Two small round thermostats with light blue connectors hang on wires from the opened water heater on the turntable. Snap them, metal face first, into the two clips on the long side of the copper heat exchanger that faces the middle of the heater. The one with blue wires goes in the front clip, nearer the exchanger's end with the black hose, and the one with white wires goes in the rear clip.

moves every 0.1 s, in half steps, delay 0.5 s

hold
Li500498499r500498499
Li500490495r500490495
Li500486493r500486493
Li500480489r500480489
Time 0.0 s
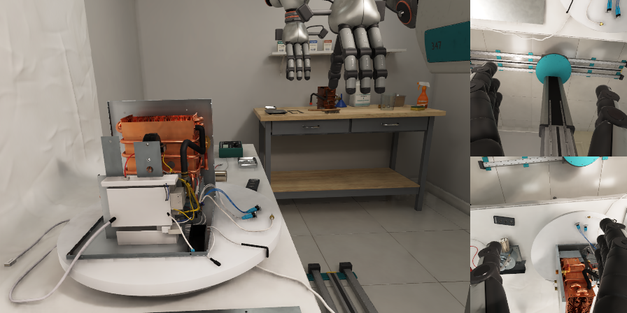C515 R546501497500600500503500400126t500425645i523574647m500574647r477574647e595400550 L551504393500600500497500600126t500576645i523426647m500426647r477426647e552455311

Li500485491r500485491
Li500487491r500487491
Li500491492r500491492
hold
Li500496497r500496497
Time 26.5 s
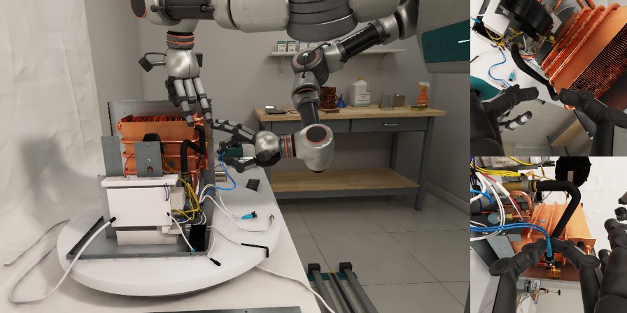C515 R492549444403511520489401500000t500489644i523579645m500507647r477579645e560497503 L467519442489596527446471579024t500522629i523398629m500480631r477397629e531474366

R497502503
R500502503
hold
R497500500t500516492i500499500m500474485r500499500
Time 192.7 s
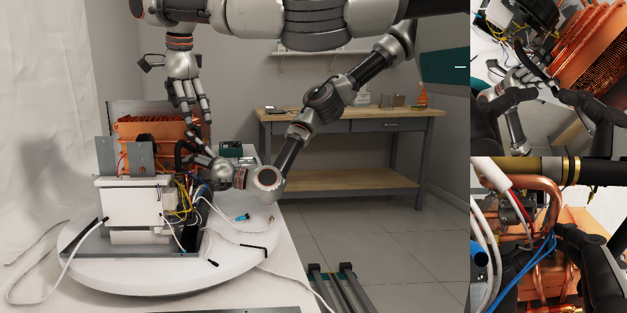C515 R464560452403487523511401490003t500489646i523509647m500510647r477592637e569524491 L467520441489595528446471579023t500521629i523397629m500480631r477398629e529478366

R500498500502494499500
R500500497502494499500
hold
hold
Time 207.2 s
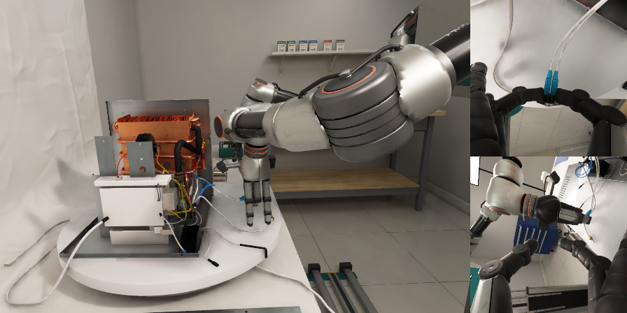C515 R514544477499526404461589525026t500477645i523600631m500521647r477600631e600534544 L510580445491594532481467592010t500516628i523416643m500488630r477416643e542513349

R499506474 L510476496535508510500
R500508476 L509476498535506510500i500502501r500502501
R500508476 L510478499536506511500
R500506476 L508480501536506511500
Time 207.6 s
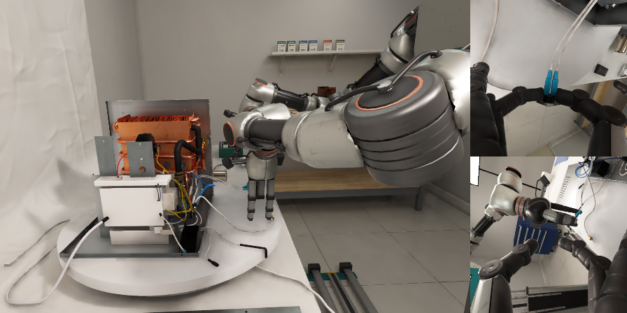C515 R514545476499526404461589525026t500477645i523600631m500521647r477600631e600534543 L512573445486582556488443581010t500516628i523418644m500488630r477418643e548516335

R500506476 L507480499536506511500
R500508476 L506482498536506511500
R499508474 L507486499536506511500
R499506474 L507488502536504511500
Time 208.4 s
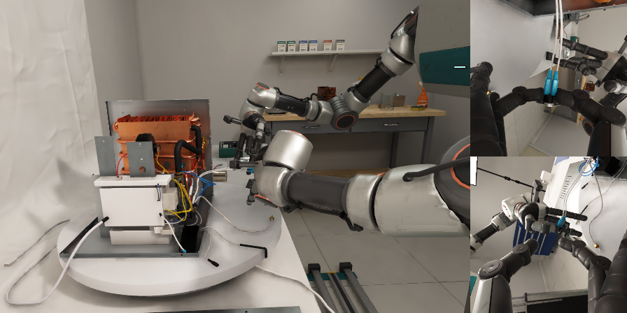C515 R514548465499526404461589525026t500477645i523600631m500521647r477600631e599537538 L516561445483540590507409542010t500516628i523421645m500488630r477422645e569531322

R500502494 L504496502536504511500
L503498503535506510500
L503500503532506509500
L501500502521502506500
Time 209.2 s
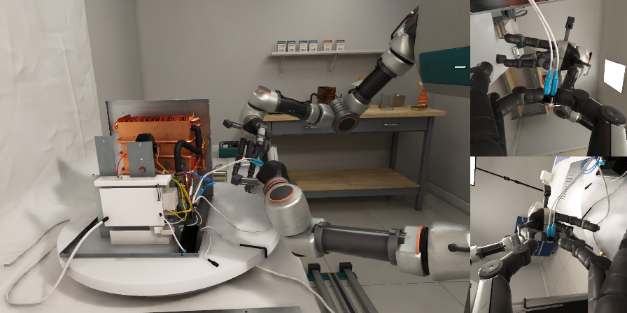C515 R514550457499526404461589525026t500477645i523600631m500521647r477600631e598539535 L518556445489487599524403490010t500516628i523421645m500488630r477422645e594554343

R499506487499504498500
R500512476500508497500
R502512469500512497500
R502512469499512498500
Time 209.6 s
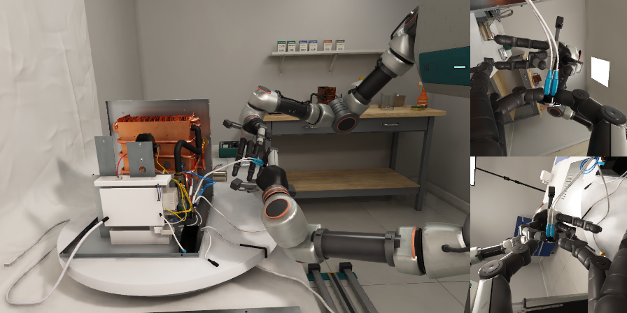C515 R514550457499526404461589525026t500477645i523600631m500521647r477600631e598539535 L518556445491477597526406480010t500516628i523421645m500488630r477422645e595556348

R501510470
R499510472500502500500
R499508477 L500500500
R500506482
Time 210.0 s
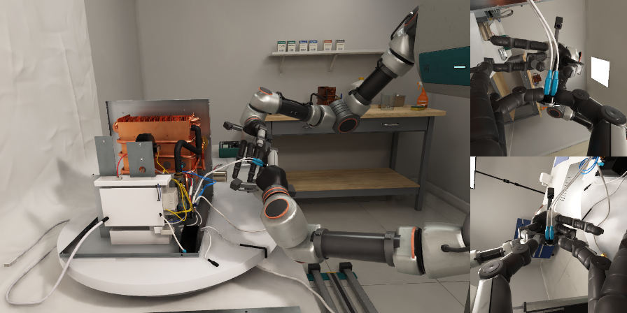C515 R514551455497526404463589526026t500477645i523600631m500521647r477600631e599540533 L518556445491477597526406480010t500516628i523421645m500488630r477422645e595556348

R501502489
hold
hold
Rt500503500i500502498m500497500r500502498
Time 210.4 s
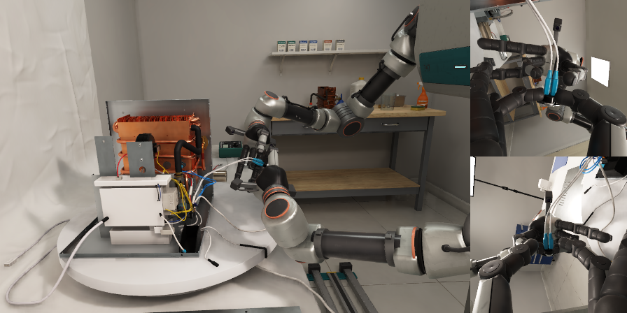C515 R514553449492526404465590527026t500477645i523600631m500521647r477600631e601543530 L518556445491477597526406480010t500516628i523421645m500488630r477422645e595556348

Rt500505500m500495500
Rm500495500
Rt500505500m500495500r500503497
Rt500505500m500495500
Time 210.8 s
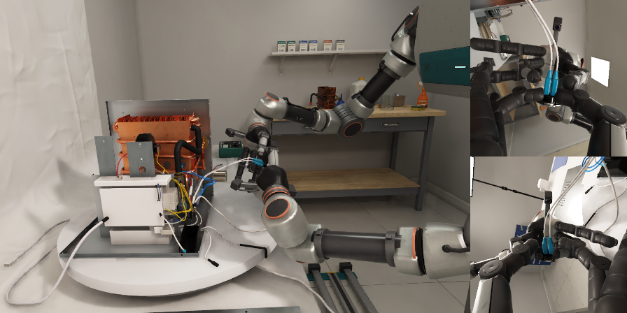C515 R514554446492526404465590527026t500477645i523600631m500521647r477600631e600543529 L518556445491477597526406480010t500516628i523421645m500488630r477422645e595556348

Rt500505500m500495500
Rt500505500m500494500
Rt500502499m500496498 Lt500495498m500509495
Rt500505498i500501499m500492496r500502499 Lt500497499m500506497
Rt500508496i500497502m500488494r500498502 Lt500498500i500499499m500505498r500498499
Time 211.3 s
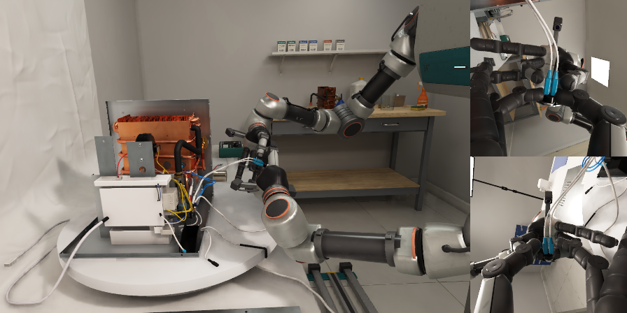C515 R514554446492526404465590527017t500481645i523600632m500516647r477599632e600543529 L518556445491477597526406480010t500516628i523421645m500488630r477422645e595556348

Ri500494505r500494504 Li500497498r500496498
Rt500508497i500494505r500494505 Li500496498r500495498
Ri500496503r500494505 Li500496498
Ri500497502r500493504
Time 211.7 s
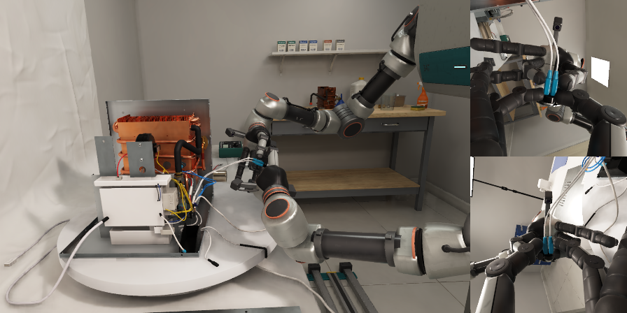C515 R514554446492526404465590527012t500483646i523599632m500513648r477599632e600543529 L518556445491477597526406480010t500516628i523421645m500488630r477422645e595556348

Lt500497499i500498499r500498499
Ri500498501r500495503 Lt500498499m500504498r500499499
Ri500498501r500493504 Lt500499500i500501500m500502500r500500499
Ri500497502r500493504 Lt500501500m500499500r500501500
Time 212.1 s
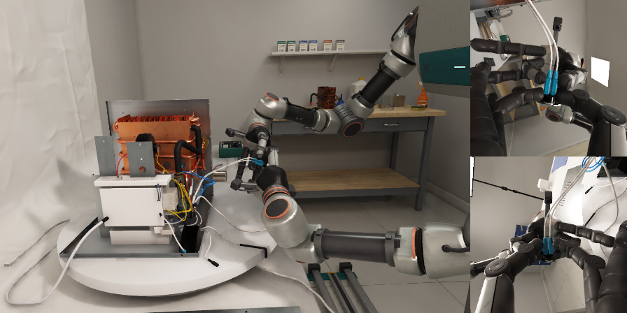C515 R514554446492526404465590527011t500484645i523593637m500513646r477595636e600543529 L518556445491477597526406480011t500516629i523419644m500488631r477419644e595556348

Ri500496503 Lt500502500m500499500
Ri500496502r500496502 Lt500503500m500498499
Ri500499500r500496501 Lt500503500m500498499
Lt500506500i500496498m500493499r500496499
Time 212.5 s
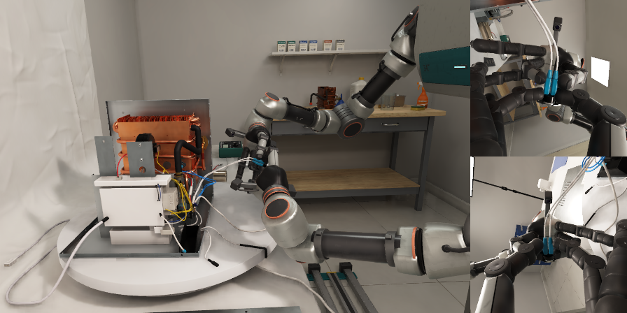C515 R514554446492526404465590527011t500484645i523590640m500513646r477588640e600543529 L518556445491477597526406480011t500516629i523416642m500487631r477417643e595556348

Ri500498501r500498501 Lt500508500i500490495m500493500r500488494
Ri500496502 Lt500508500i500488493r500486491
Lt500506501i500487491
L499500498t500502500i500489492r500492493
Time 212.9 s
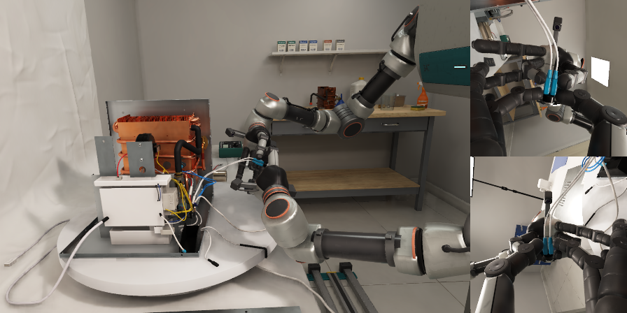C515 R514554446492526404465590527011t500484645i523586642m500513646r477581644e600543529 L518556445491477597526406480014t500518629i523418643m500486631r477417642e595556348

Ri500497501 L496502490t500498500i500492493r500493494
L493502477t500497500i500495496
Ri500497501 L492504473t500496500
L494504471
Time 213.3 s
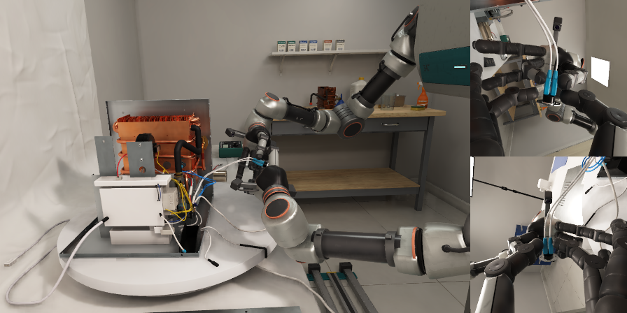C515 R514554446492526404465590527011t500484645i523584643m500513646r477578645e600543529 L518556445491477597526406480027t500524629i523410639m500479630r477408638e595556348

L497506469t500499500
R500498500503500500500 L498508464
R497494497512494508500 L500510455
R493490495523488514500 L501512446497500500500
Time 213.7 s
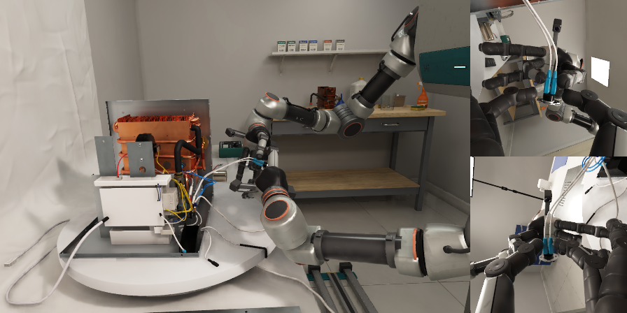C515 R514554446492526404465590527011t500484645i523580644m500513646r477578645e600543529 L517556442491477597526406481029t500525629i523399631m500478631r477399630e595555346

R493488495527486516500 L502506445486498496500
R495488494527486516500 L505498445475496493500
R495486494527486516500 L515492447470496489500
R495486494527486516500 L523488451467494489500
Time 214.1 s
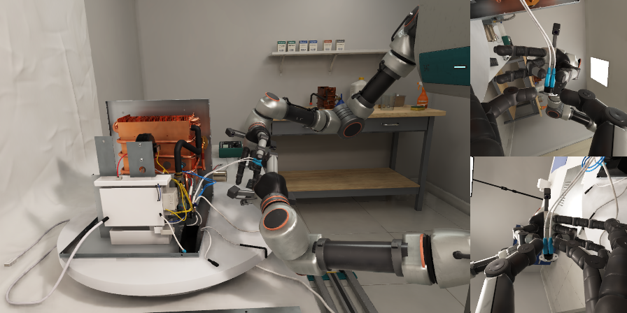C515 R514554446492526404465590528011t500484645i523578645m500513646r477578645e600543529 L516557436491477597526406481027t500523629i523398629m500478631r477398630e596555343

R493486495529486518500 L529484454465494490500
R492488494529486518500 L532480454467494489500
R492488494527486516500 L536476456467494489500e494416399
R492488494527486516500 L537476460468496491500
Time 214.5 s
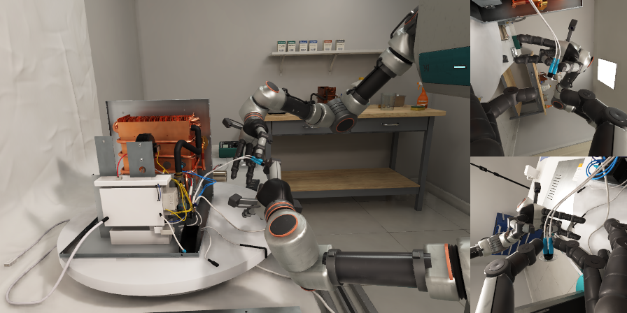C515 R513552445497544410452578540011t500484645i523578645m500513646r477578645e593538530 L517559423489488599524403491027t500523629i523398629m500478631r477398629e598551331

R492488494527486516500 L523484475482498494500
R492488494527486516500
R492488494529486518500
R492488494529484518500
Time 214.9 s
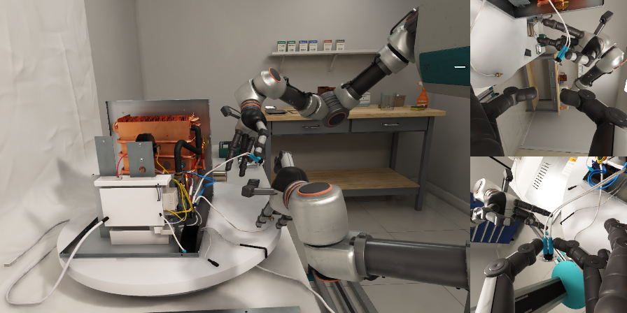C515 R511550444499561421438561549011t500484645i523578645m500513646r477578645e586532530 L523556413484515598515403517027t500523629i523398630m500478631r477398629e601540309

R492488494529484515500
R492490494529486515500
R491490492527486516500 L500498500
R491488492526486517500
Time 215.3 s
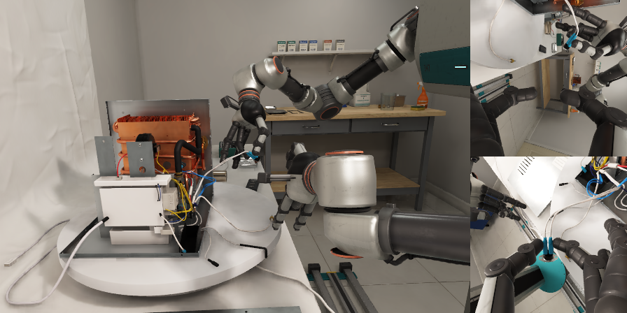C515 R510548443498574433428545552011t500484645i523578645m500513646r477578645e578525528 L528553407482530594510406532027t500523629i523398630m500478631r477398629e599527297

R492490494529486518500 L500500500
R492490494529486518500
R490490495527486516500
R491490492527486516500
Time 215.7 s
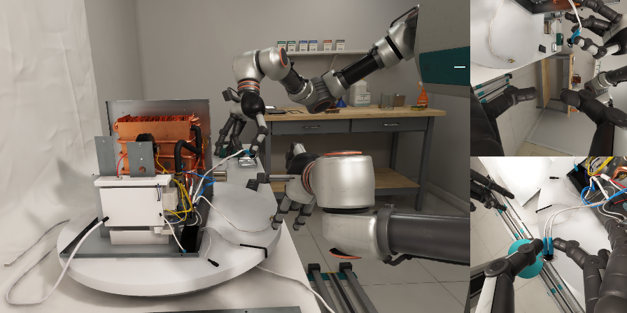C515 R508545442494588453416521550011t500484645i523578645m500513646r477578645e571519525 L528553407483530594510406532027t500523629i523398630m500478631r477398629e599527297

R491490492527486516500
R489490494529486518500
R488492495529486518500
R488492495527486516500
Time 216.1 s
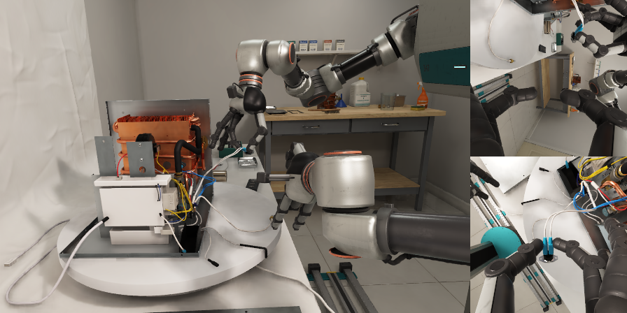C515 R505543441486595471410500543011t500484645i523578645m500513646r477578645e566513521 L528553407483530594510406532027t500523629i523398630m500478631r477398629e599527297

R489490494527486516500
R488492495527486516500e484470482
R488492495527486516500
R488492495529486518500
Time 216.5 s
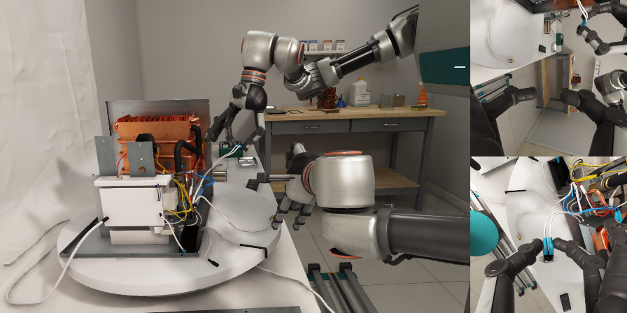C515 R503541440476596489407480531011t500484645i523578645m500513646r477578645e561507516 L528553407483530594510406532027t500523629i523398630m500478631r477398629e599527297

R486492493529486518500
R488494495524486516500
R492496497514492509500
R497498500505498503500
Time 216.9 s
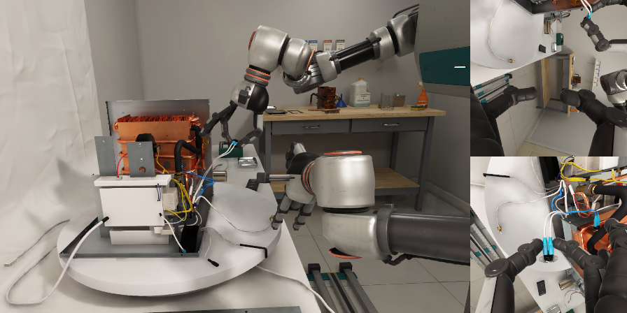C515 R500539439464593506408464515011t500484645i523578645m500513646r477578645e558501511 L528553407483530594510406532027t500523629i523398630m500478631r477398629e599527297

hold
hold
hold
R501502504 B500500501
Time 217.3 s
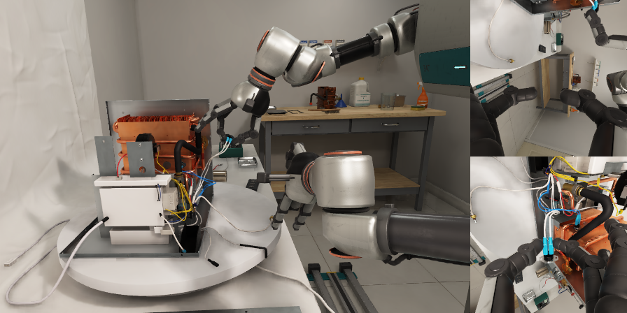C515 R497537438452585520413451496011t500484645i523578645m500513646r477578645e555496506 L528553407483530594510406532027t500523629i523398630m500478631r477398629e599527297

R502502511500502500500 B500501504
R501500520500504500500 B500501507
R501500526500504500500 B500502510
R502500530500504500500 B499503513
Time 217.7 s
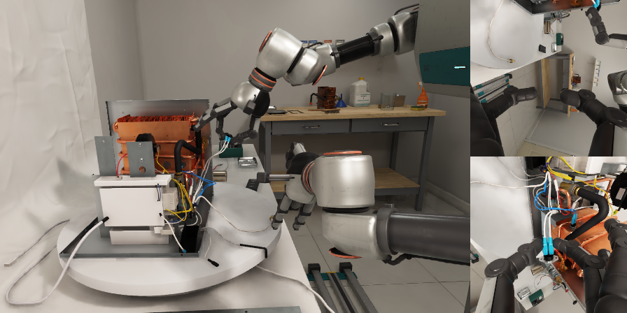C515 R496537438450584522414450494011t500484645i523578645m500513646r477578645e555496505 L528553407483530594510406532027t500523629i523398630m500478631r477398629e599527297

R502500537500506500500 B499503515
R506498542500508500500 B500503517
R505500547500508500500e506498536 B500504519
R502502552502508499500e506496541 B499504520
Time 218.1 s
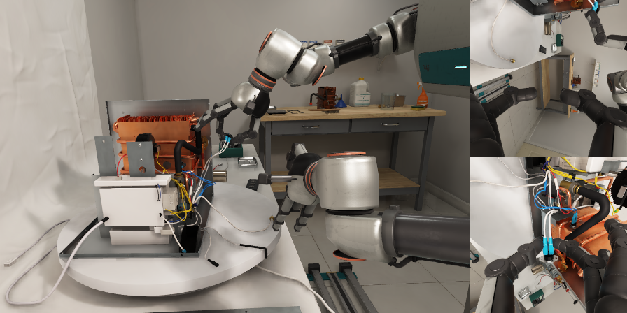C515 R496537439450584522414450494011t500484645i523578645m500513646r477578645e554496506 L528553405481530594510406532027t500523629i523398630m500478631r477398629e601527296

R502500553502508499500e508500541 B499504521
R507498554500508500500e512506543 B500504522
R506500557500510500500e512502545 B500505522
R505500557500510500500 B500505522
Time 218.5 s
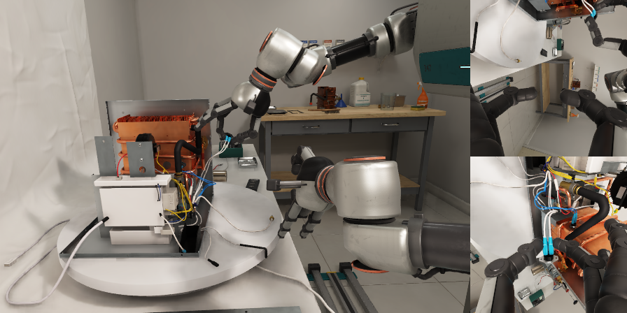C515 R496537439450584522414450494011t500484645i523578645m500513646r477578645e552497507 L529553398477530593508406532027t500523629i523398630m500478631r477398629e607527293

R504500554500510500500 B499504522
R505500553500508500500 B499504522
R508500551502508499500 B500504520
R507502547502508499500 B501504518
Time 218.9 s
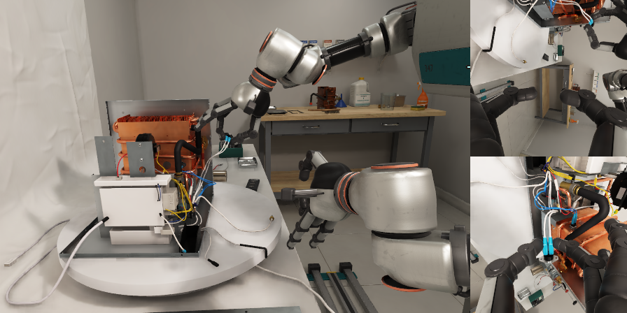C515 R496537439450584521414450494011t500484645i523578645m500513646r477578645e549497508 L532553388471530591506406533027t500523629i523398630m500478631r477398629e616527288

R503502542500508500500 B500503517
R500500534500506500500e506496528 B499503515
R504498529500504500500e504492525 B500503512
R504498525500504500500 B501502509
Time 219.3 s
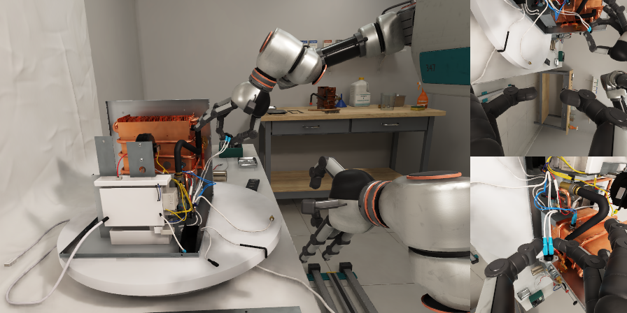C515 R496537439450584521414450494011t500484645i523578645m500513646r477578645e546498508 L534553378464530589504406533027t500523629i523398630m500478631r477398629e625527284

R501500515 B501501507
R498502510
hold
hold
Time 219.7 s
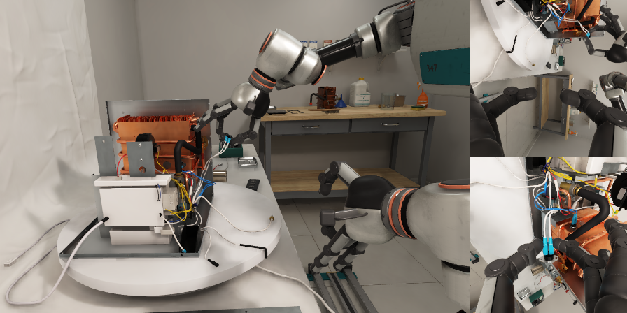C515 R496537438450584522414450494011t500484645i523578645m500513646r477578645e543498508 L537553371460530587502406533027t500523629i523398630m500478631r477398629e632527281

hold
hold
hold
R475488485491500500500
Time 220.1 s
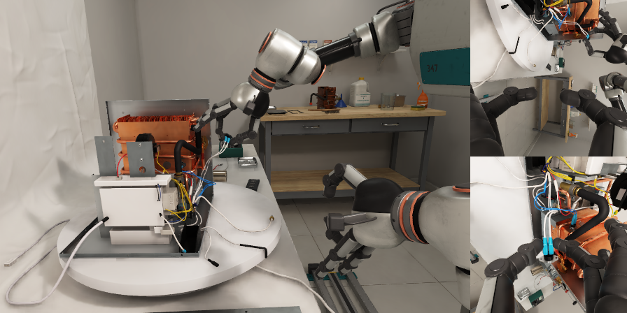C515 R496537438450584522414450494011t500484645i523578645m500513646r477578645e542498509 L537553368459530586501406533027t500523629i523398630m500478631r477398629e635527280

R451476473479500499500
R440474469479500499500
R439476470485500501500
R436478473
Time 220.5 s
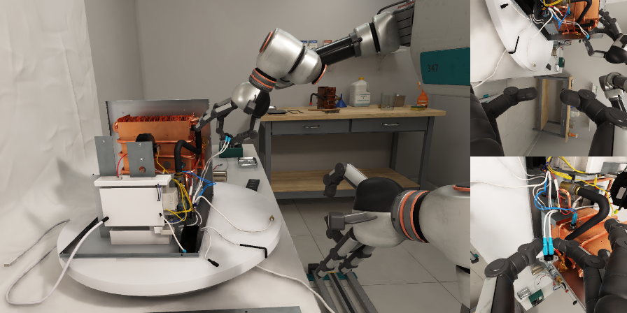C515 R496537438450584522414450494011t500484645i523578645m500513646r477578645e542498509 L537553368459530586502406533027t500523629i523398630m500478631r477398629e635527280

R434482479e485474469
R433486486498498501500
R432492493
R438498501
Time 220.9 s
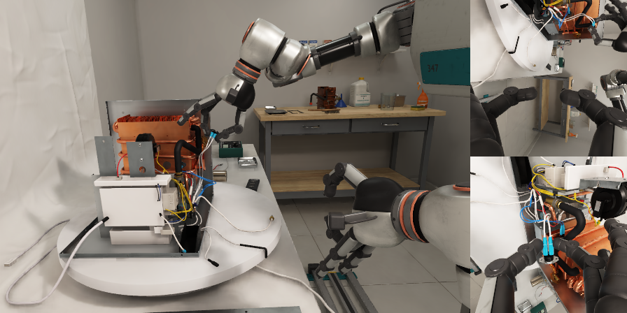C515 R486532433451586512413450500011t500484645i523578645m500513646r477578645e541497507 L537553369459530586502406533027t500523629i523398630m500478631r477398629e635527280

R444502507
R456504519
R467508529497500499500
R478512537496498497500
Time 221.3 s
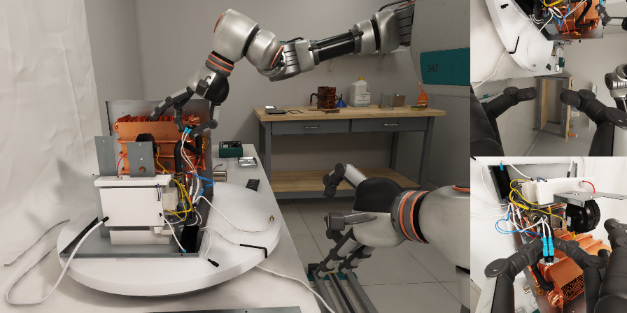C515 R471529429451587510413451501011t500484645i523578645m500513646r477578645e538492500 L537553368459530586502406533027t500523629i523398630m500478631r477398629e635527280

R486514540496496497500
R491518540497496495500
R491518536498496492500e504498522
R494512521499498494500e502494513
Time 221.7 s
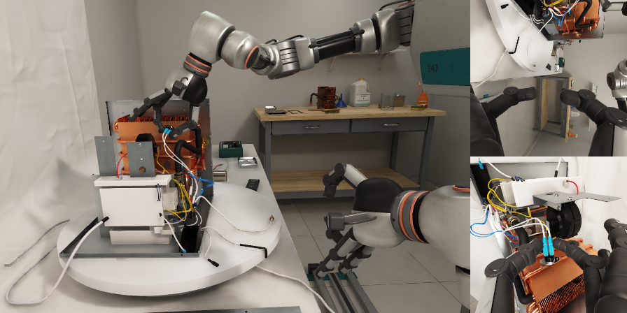C515 R460530431451587509413451501011t500484645i523578645m500513646r477578645e536490496 L537553368459530586502406533027t500523629i523398630m500478631r477398629e635527280

R497504508
hold
hold
hold
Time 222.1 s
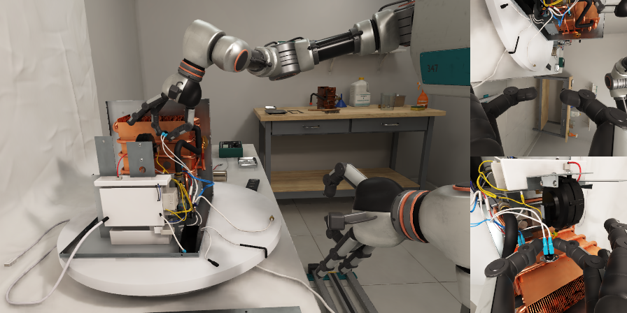C515 R457533440454589506411454500011t500484645i523578645m500513646r477578645e538491501 L537553369459530586502406533027t500523629i523398630m500478631r477398629e635527280

hold
R494506510498496487500
R485512519498492477500
R478516515496492473500
R479520508497492475500
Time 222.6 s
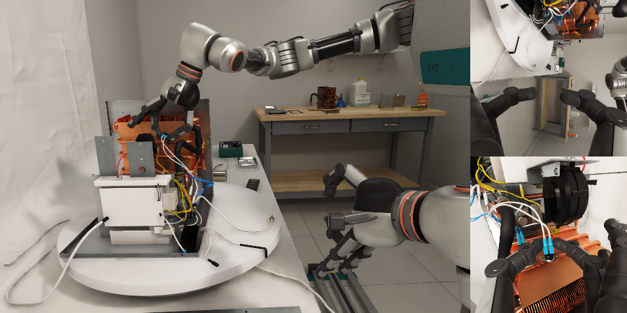C515 R457534442456590506410456499011t500484645i523578645m500513646r477578645e538491503 L537553368459530586502406533027t500523629i523398630m500478631r477398629e635527280

R483526506498494479500
R485528505499496480500
R488528503499496485500
R492530502500498491500
